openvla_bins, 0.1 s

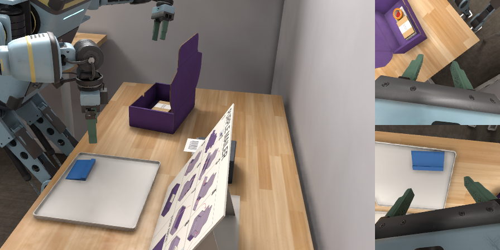R -260 10 1147, -4 90 44, -19 -44 88, 110. L -115 -354 1677, -17 98 4, -50 -12 86, 60. Base. Camera 656, 4 -89 -45

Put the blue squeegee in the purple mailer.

120 132 121 127 146 137 255 128 128 128 128 128 128 140 128 128 128
